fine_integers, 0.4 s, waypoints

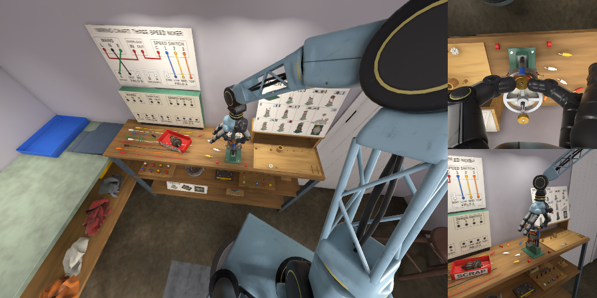R 464 459 186, -1 -1 -100, -33 94 0, 17, tips 0 -22 156, 30 115 165, 0 18 158, -30 116 164. Camera 14 243 806, 50 31 -81, 53 -85 0
46413,45938,18606,5198,-30887,92,1657,0,-2208,15630,3034,11486,16514,0,1780,15811,-3035,11559,16382

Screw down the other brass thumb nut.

46502,45849,18735,-6146,-30729,29,282,0,-1985,15597,3034,10540,17112,0,1330,15724,-3034,10262,17219
